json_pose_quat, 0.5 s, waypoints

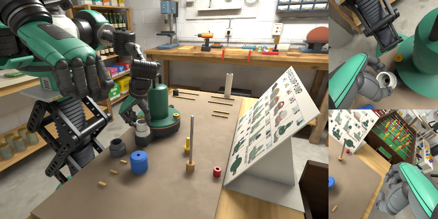R 536 -360 1123, 0 1 -100, 100 7 0, 14, tips 18 26 107, 17 68 108, 7 43 74, -10 41 66, -22 39 60. L 469 -86 921, 24 17 -96, 97 -2 24, 35, tips 17 -20 124, 23 -68 125, 5 -71 125, -9 -40 61, -21 -40 55. Base. Camera 793 -583 1254, -38 82 -43, 91 41 -3
{"right": {"position": [0.536, -0.360, 1.123], "rotation": [0.004, -0.681, -0.732, -0.001], "gripper": 0.014, "thumb": [0.018, 0.026, 0.107], "index": [0.017, 0.068, 0.108], "middle": [0.007, 0.043, 0.074], "ring": [-0.010, 0.041, 0.066], "little": [-0.022, 0.039, 0.060]}, "left": {"position": [0.469, -0.086, 0.921], "rotation": [0.027, 0.698, 0.701, 0.145], "gripper": 0.035, "thumb": [0.017, -0.020, 0.124], "index": [0.023, -0.068, 0.125], "middle": [0.005, -0.071, 0.125], "ring": [-0.009, -0.040, 0.061], "little": [-0.021, -0.040, 0.055]}, "base": [0.000, 0.000, 0.000]}

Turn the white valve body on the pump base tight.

{"right": {"position": [0.535, -0.360, 1.124], "rotation": [0.003, -0.681, -0.732, -0.002], "index": [0.018, 0.067, 0.108], "ring": [-0.010, 0.040, 0.066]}, "left": {"position": [0.468, -0.087, 0.922], "rotation": [0.081, 0.912, 0.383, 0.127], "gripper": 0.020, "thumb": [0.017, -0.056, 0.112], "index": [0.022, -0.053, 0.121], "middle": [0.005, -0.053, 0.119], "ring": [-0.010, -0.041, 0.057], "little": [-0.021, -0.040, 0.052]}}
